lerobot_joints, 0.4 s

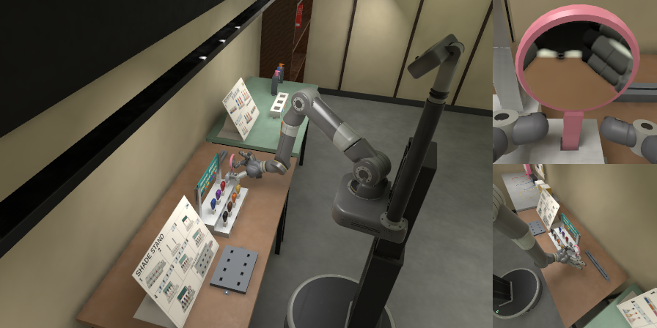R joints 21 58 1 114 -5 -71 111, 734 -137 954, 93 5 -37, 7 -100 3, 44, tips 0 -35 157, 30 124 157, 0 32 160, -30 120 161. Torso joints 883. Base. Camera 76 1270 2100, 31 -75 -58, -92 -40 3
{"j1.pos": 20.9, "j2.pos": 58.1, "j3.pos": 1.0, "j4.pos": 113.8, "j5.pos": -5.3, "j6.pos": -71.2, "j7.pos": 110.6, "grip.pos": 29, "thumb_x.pos": 0.0, "thumb_y.pos": -34.8, "thumb_z.pos": 157.5, "index_x.pos": 30.3, "index_y.pos": 123.9, "index_z.pos": 157.5, "middle_x.pos": 0.0, "middle_y.pos": 32.5, "middle_z.pos": 160.1, "ring_x.pos": -30.3, "ring_y.pos": 120.4, "ring_z.pos": 160.8, "t1.pos": 883.4, "forward.pos": 0.0, "left.pos": 0.0, "turn_left.pos": 0.0}

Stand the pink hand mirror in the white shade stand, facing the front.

{"j1.pos": 21.1, "j2.pos": 57.7, "j3.pos": 1.0, "j4.pos": 114.5, "j5.pos": -5.3, "j6.pos": -71.6, "j7.pos": 110.6, "grip.pos": 29, "thumb_x.pos": 0.0, "thumb_y.pos": -35.3, "thumb_z.pos": 157.6, "index_x.pos": 30.3, "index_y.pos": 123.9, "index_z.pos": 157.4, "middle_x.pos": 0.0, "middle_y.pos": 32.9, "middle_z.pos": 160.0, "ring_x.pos": -30.3, "ring_y.pos": 124.9, "ring_z.pos": 156.5, "t1.pos": 883.4, "forward.pos": -0.1, "left.pos": 0.0, "turn_left.pos": 0.0}
